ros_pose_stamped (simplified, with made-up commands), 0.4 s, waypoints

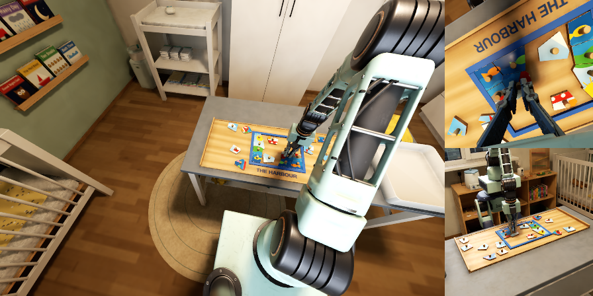R 474 -95 38, 1 0 -100, 19 98 0, 11. Base. Camera -11 149 727, 54 11 -83, 20 -98 0
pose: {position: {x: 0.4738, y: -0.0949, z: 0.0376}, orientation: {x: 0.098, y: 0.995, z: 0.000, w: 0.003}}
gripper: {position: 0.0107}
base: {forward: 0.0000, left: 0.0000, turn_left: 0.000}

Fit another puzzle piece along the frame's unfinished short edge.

pose: {position: {x: 0.4732, y: -0.0949, z: 0.0358}, orientation: {x: 0.098, y: 0.995, z: 0.000, w: -0.001}}
gripper: {position: 0.0239}
